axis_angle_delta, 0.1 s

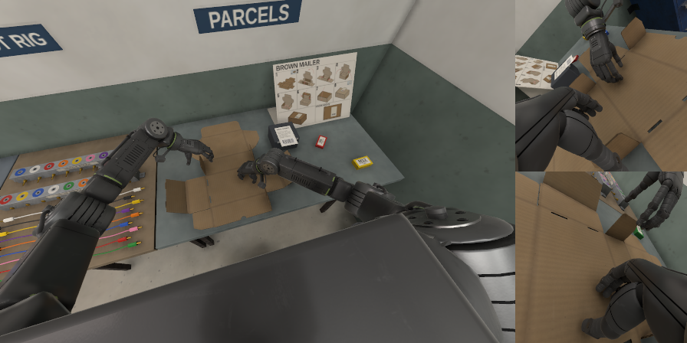R 471 -75 15, 0 0 -100, 64 77 0, 40, tips 13 13 105, 18 66 105, 3 66 105, -11 66 102, -23 68 92. L 561 98 94, 0 0 -100, 5 100 0, 79, tips 13 7 104, 18 -84 105, 3 -85 105, -11 -85 103, -23 -84 88. Base. Head -16 58. Camera 116 -19 662, 50 -14 -85, -27 -96 0

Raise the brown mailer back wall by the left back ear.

right position: 0.0 0.1 -1.1; rotation: 0.85 -0.50 -0.15 1.0; gripper: 2.5; thumb: 0.4 1.1 -0.1; index: 0.0 0.0 0.0; middle: 0.0 0.0 0.0; ring: 0.0 0.0 0.0; little: 0.0 0.0 0.0
left position: 0.1 0.1 -0.9; rotation: 0.05 1.00 -0.04 0.1; gripper: 5.8; thumb: 0.0 -1.0 0.1; index: 0.0 1.2 0.0; middle: 0.0 1.2 0.0; ring: 0.0 1.0 -0.1; little: 0.0 0.7 0.3
base: 0.0 0.0 0.0
